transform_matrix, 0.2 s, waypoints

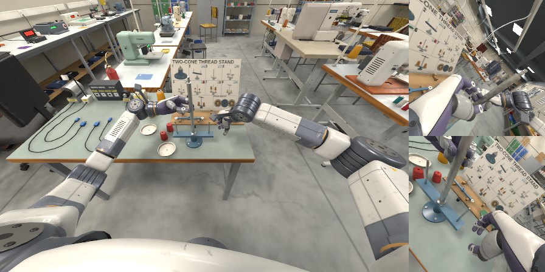R 586 -8 102, 0 0 -100, 90 43 0, 28, tips 15 25 124, 24 69 126, 6 68 125, -10 40 66, -21 39 60. L 579 143 211, -37 -93 -2, -93 37 -1, 11, tips 15 -34 124, 24 -60 125, 6 -60 125, -10 -43 56, -22 -42 51. Camera 128 11 558, 66 10 -74, 15 -99 0
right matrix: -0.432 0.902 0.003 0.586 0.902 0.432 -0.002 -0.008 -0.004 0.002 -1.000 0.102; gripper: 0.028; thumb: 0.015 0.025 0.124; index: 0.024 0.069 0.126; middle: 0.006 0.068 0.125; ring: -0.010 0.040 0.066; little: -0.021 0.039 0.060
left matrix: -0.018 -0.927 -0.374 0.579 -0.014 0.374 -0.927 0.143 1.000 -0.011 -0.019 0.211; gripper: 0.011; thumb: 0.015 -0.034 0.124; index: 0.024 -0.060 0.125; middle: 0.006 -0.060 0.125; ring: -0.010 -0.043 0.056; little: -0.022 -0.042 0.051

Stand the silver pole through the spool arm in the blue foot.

right matrix: -0.432 0.902 0.003 0.586 0.902 0.432 -0.002 -0.008 -0.003 0.002 -1.000 0.102; ring: -0.010 0.040 0.065; little: -0.021 0.039 0.059
left matrix: -0.019 -0.853 -0.522 0.581 -0.019 0.522 -0.853 0.143 1.000 -0.006 -0.026 0.209; gripper: 0.000; thumb: 0.015 -0.048 0.120; index: 0.023 -0.055 0.123; middle: 0.006 -0.052 0.123
